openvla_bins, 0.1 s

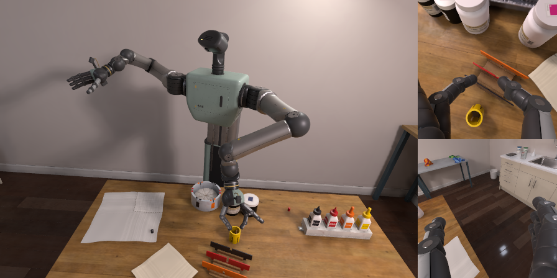R -620 -251 1208, -58 64 -51, -80 -35 48, 126, tips 0 -75 145, 23 74 147, 0 74 147, -23 74 147. L 108 350 1002, 10 99 -9, -99 9 -10, 30, tips 0 25 145, 23 -103 129, 0 -23 146, -23 -102 129. Base. Camera 1007, 5 -87 -49

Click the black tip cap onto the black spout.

128 128 128 128 128 128 255 128 128 128 128 128 128 128 128 128 128 128 128 107 126 132 128 138 134 61 128 128 128 128 128 128 128 128 128 128 128 128 128 128 128
